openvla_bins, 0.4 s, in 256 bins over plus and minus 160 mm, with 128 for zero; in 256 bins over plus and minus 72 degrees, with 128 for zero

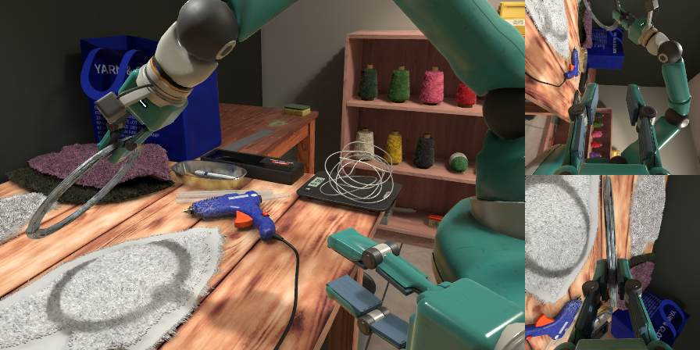R -215 -40 633, -64 57 51, -68 -73 -4, 11. L 72 79 366, -53 -30 79, -3 -93 -37, 36. Camera 446, -2 -93 -37

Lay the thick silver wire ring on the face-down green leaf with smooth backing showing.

110 151 88 127 120 125 0 128 128 128 128 128 128 94
